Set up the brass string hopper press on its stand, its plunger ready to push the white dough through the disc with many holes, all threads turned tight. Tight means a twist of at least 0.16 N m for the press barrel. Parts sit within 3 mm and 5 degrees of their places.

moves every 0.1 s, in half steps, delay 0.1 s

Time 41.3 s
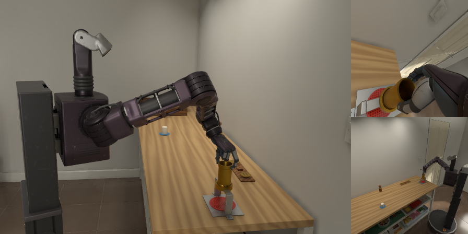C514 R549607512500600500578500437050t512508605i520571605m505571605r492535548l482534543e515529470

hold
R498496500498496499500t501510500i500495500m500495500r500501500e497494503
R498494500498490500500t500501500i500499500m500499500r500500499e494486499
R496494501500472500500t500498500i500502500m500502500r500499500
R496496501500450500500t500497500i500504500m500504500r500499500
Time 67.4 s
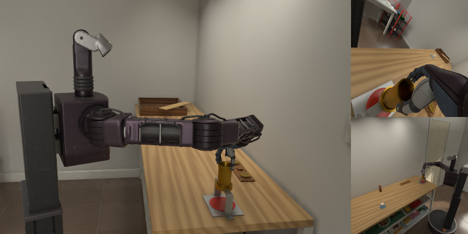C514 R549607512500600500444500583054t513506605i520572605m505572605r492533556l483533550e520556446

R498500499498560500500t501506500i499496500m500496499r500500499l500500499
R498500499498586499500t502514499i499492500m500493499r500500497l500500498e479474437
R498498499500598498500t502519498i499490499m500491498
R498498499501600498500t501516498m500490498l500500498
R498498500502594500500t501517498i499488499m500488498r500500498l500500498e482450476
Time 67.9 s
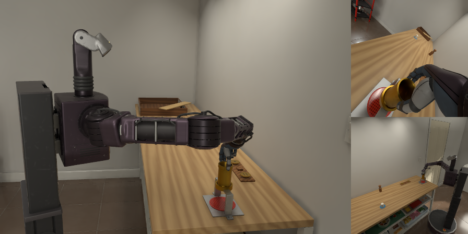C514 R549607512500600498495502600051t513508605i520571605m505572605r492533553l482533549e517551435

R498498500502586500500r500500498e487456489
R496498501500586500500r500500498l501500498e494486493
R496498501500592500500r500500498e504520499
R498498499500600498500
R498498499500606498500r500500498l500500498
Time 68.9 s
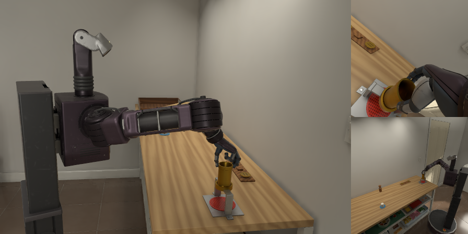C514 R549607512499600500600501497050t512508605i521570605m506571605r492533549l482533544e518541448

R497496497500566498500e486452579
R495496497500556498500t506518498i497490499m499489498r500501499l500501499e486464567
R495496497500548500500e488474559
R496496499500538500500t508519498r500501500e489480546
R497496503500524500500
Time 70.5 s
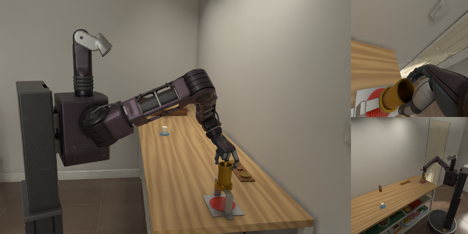C514 R550607512500600499579499439059t508503604i521575605m506574605r492535548l482535543e514527471

R496486501500478500500t503499500m500501500
R496482501500470500500t502500500r500500502l500500501
R496480501500466500500
R496478501500462500500
R498478500500460500500r500500502l500500501e491482463
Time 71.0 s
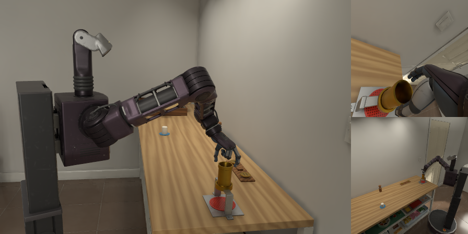C514 R549604512500600499590500456066t512500604i520579605m506579605r492534552l482533547e514525466

R498480500500462500500l500500501e494490458
R496480501500464500500r500500502e501506452
R498482500500470500500r500499502l501499502e507518451
R498486500500474500500e504516458
R498488500500480500500e503512468
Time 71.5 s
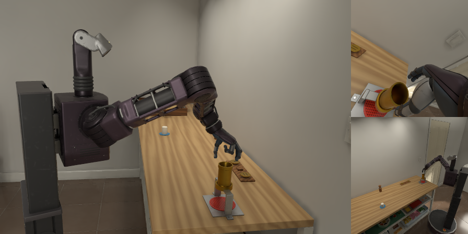C514 R549598512500600499599500488066t512500604i520579605m506579605r492534555l482533549e513525454

R496490501500484500500e502510475
R496494501500490500500
R498498500
hold
hold
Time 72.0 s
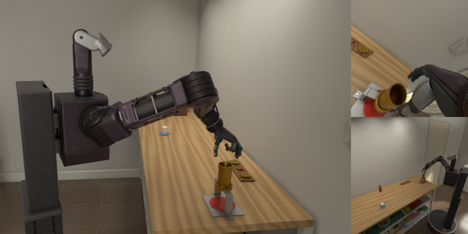C514 R549597512500600500600500498066t512500604i520579605m506579605r492533556l482532550e513526451

hold
B501502500
B503506501
B507512502
B510519504
B514526505
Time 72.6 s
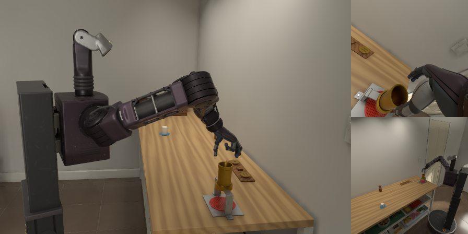C514 R549597514500600500600500498066t512500604i520579605m506579605r492533556l482532550e514526454

B517532505
B520538506
B523544507
B525548508
B527552509
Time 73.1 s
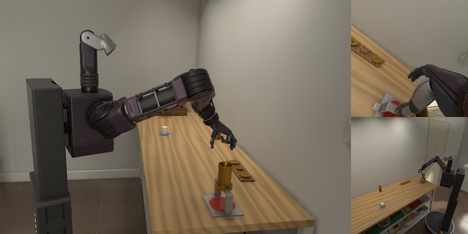C514 R548597540500600500600500500066t512500604i520579605m506579605r492533556l482532550e514526482

B529556510
R499498502 B531559510
B533562510
B534564511
B534566512
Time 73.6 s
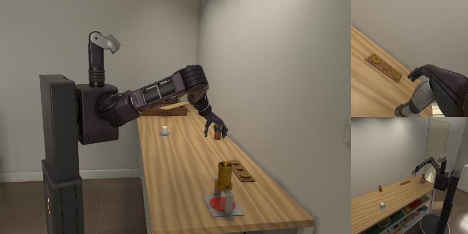C514 R545597575500600500600500503066t512500604i520579605m506579605r492533556l482532550e513526512

B535568512
B535567511
B535567511
B534565511
B533563511
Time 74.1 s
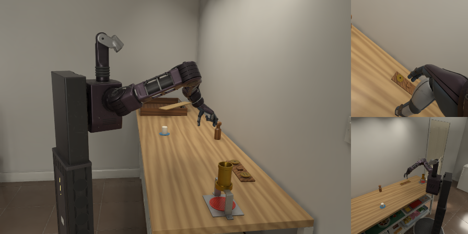C514 R540597620500600500600500508066t512500604i520579605m506579605r492533556l482532550e511526556

B531561510
B530558510
B528554509
B527550509
B524546508
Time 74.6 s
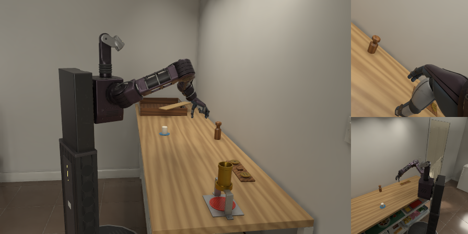C514 R534597661500600500599500511066t512500604i520579605m506579605r492533556l482532550e507526595

B521540507
B518535506
B516529505
B513523504
B509516503
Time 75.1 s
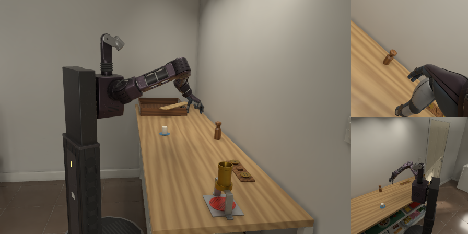C514 R529597688500600499599500514066t512500604i520579605m506579605r492533556l482532550e504526623

B505511502
hold
hold
hold
hold
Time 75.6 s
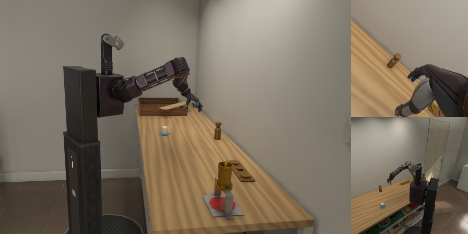C514 R528597693500600500599500514066t512500604i520579605m506579605r492533556l482532550e503526626

hold
hold
hold
hold
R489504507498492499500t500505500i500495500m499495500
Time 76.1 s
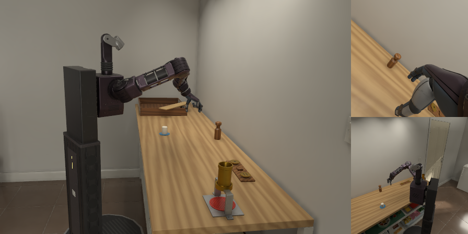C514 R528597693500600500599500514066t512500604i520579605m506579605r492533556l482532550e503526626

R481510517495480497500
R470518528493466496500i500495500m500495500e509520510
R461524536492454494500t501510500i500496500m500496499r500500499l500501500e513530509
R453532544490444492500t500502500i500499500m500499500e516542515
R447536552489436490500t500499500r500501500e514538523
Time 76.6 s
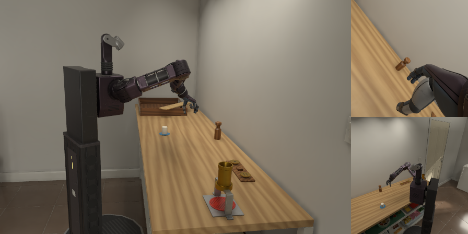C514 R521602699506600494590498544051t513509604i520572605m505572605r492533555l482533550e505531630

R443538553487432491500e514544525
R441538554487430489500
R443538553487432489500
R443538553489432490500r500499500
R442538551491432490500
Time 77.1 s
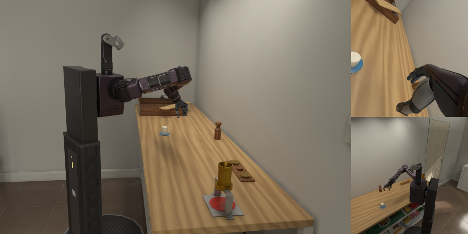C514 R510610711518598490555498583055t512506604i520573605m505573605r492534556l482533550e507538636

R442538549495432487500
R442538549500432484500e495520540
R442538549502432483500
R442540549503432485500
R446538548503434485500
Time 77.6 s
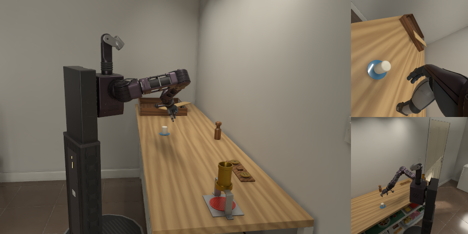C514 R495621725534594504494497600055t512506604i520573605m505573605r492533556l482533550e506544649

R449536545503438485500
R452532540503442487500
R461526534502452489500
R467522527502460491500
R474516521502472493500
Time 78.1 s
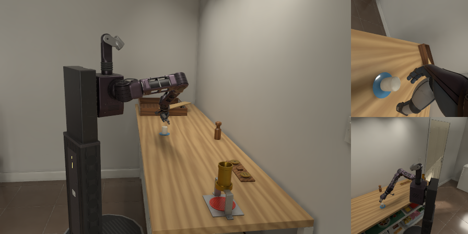C514 R485629736538590523450499586055t512506604i520573605m505573605r492533556l482533550e503549658

R481510515501480494500
R490504509
R495500503500496498500
hold
hold
R500506498
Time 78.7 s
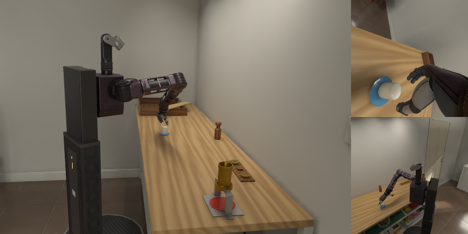C514 R483630738538589527442500581055t512506604i520573605m505573605r492533556l482533550e502549660

R499514496500500502500
R501524494
R501528496
R499530496
R498526499
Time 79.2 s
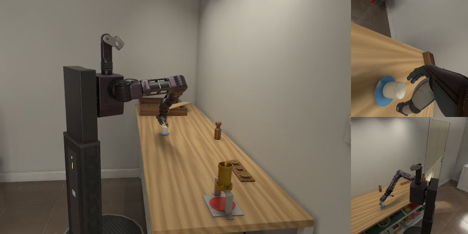C514 R483634737537589527442500581055t512506604i520573605m505573605r492533556l482533550e503553659

R498522499e499518504
R498516500
hold
hold
hold
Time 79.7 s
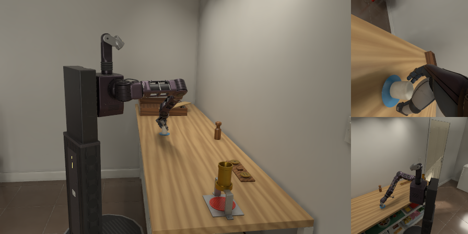C514 R483640736537589527442500581055t512506604i520573605m505573605r492533556l482533550e503558660

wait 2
R497500503t500506500i500495500m500495500
R495502505501500498500
Ri500495500m500495500
Rt500505500i500495500m500495500
Rt500504500i500495500m500495500
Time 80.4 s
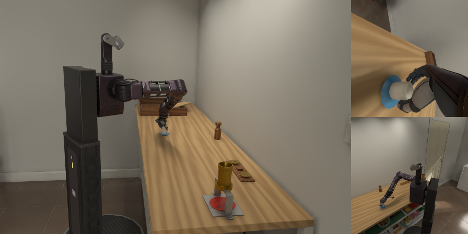C514 R483640737538588527442500581044t512511604i520568605m505568606r492533556l482533550e503558660

Rt500504500i500495500m500495500
Rt500504500i500495500m500495500
Rt500504500i500495500m500495500
Rt500499500i500499500m500494500
Rt500502499i500498499m500499499
Rt500504499r500501498l500500499
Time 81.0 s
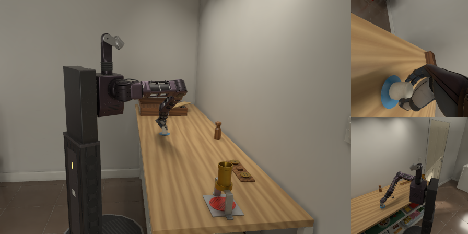C514 R483640737538588528442500581035t512514605i520562606m505560606r492533556l482533550e503558660

Rt501505500i500498500m500500499
Rl500500498
R496492499500502500500m500498500r500500499
R498478499500504500500
R503460489500508500500
R512442472500514500500
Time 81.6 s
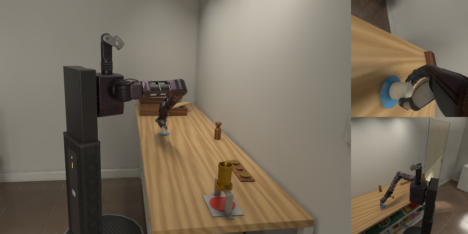C514 R483638737538588527443500582033t513515605i520561606m505561605r492534553l482533548e503557660

R523438449500520500500
R535444424500522500500
R543456407500524500500
R547468398498526500500e522488388
R549478395498526499500t499503500r500500499e519510374
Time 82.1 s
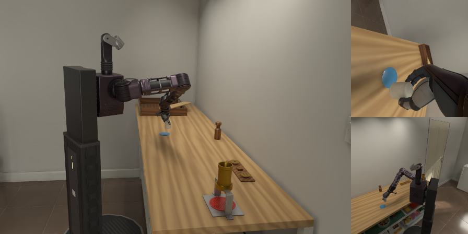C514 R490625722542588521457499590033t513515605i520561606m505560605r492534553l482533548e508548644

R551482395498524499500e509524368
R551482395500524498500e498522367
R551482395500526500500e486522366
R550480393500526500500e473522365
R550482393498526500500e462524369
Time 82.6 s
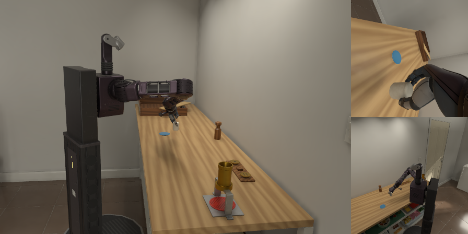C514 R503620696546588511477499597033t512516605i520561606m505560605r492534552l482533547e509552612

R551480395498526499500e452526378
R551480395498526499500
R548482394498526500500
R546482394500526500500
R546482394500526500500
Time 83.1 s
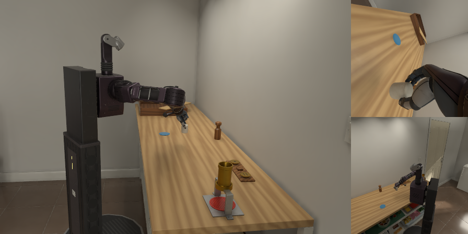C514 R517615666546589499501500600032t512516605i520561606m505560605r492534552l482533547e492559577

R546480392500526498500
R543480391498526499500
R541478389498526500500
R539480390498526500500
R536480388500526500500e426528460
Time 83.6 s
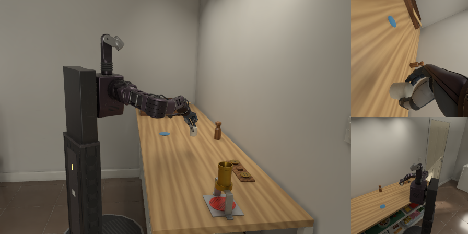C514 R527611641546588490521500598032t512516605i520561606m505560605r492534552l482533547e477565562

R535480391500526498500e435526471
R535480391500528498500e443522477
R533480389498528500500e450516481
R530478388498530500500
R528478386498530499500
